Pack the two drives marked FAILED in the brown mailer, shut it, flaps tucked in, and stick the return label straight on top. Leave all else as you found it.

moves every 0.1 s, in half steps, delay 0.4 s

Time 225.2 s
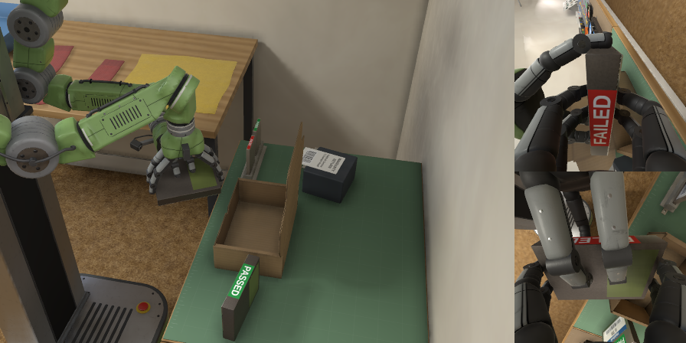C539 R464710506498600508596500529127t518421642i518579642m482579643r482421643e397666477 L463709509542528414493596527019t518518646i518483646m482483646r482518646e363682572

hold
hold
hold
hold
hold
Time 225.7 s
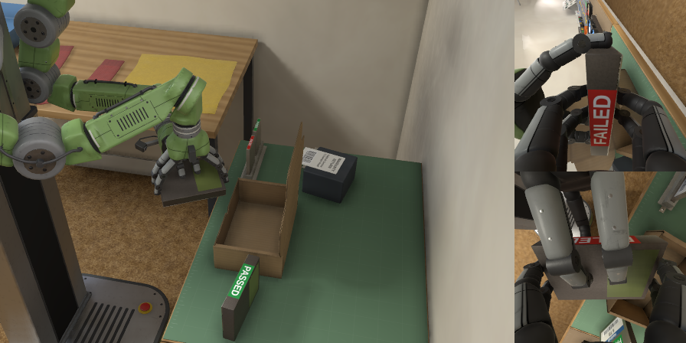C539 R465710506498600508596500529127t518421642i518579642m482579643r482421643e396666476 L464709509542528414493596527019t518518646i518483646m482483646r482518646e362682572

hold
hold
hold
hold
hold
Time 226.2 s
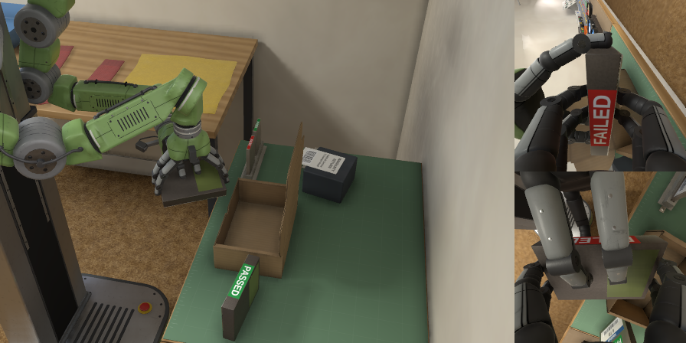C539 R466710506497600508596500529127t518421642i518579642m482579643r482421643e396666476 L465710509542528414492596527019t518518646i518483646m482483646r482518646e362682572

R499500498 L499498498
R501500491 L501498491
R506498481 L504496482
R516498467 L516496467
R527498456 L527496456
